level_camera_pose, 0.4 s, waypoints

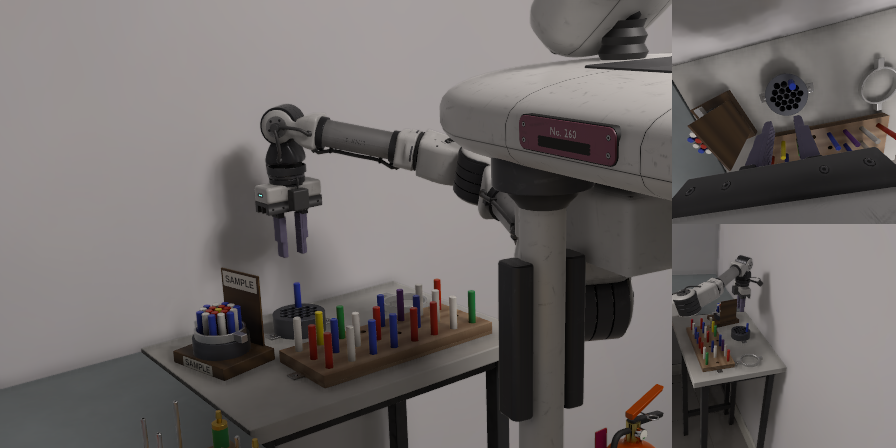R -104 416 1540, 0 100 0, 83 0 56, 28. Camera 576, -1 24 97, 100 6 0
R474604635500600500583500556028

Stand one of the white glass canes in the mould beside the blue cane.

R475604612500600499583500556028
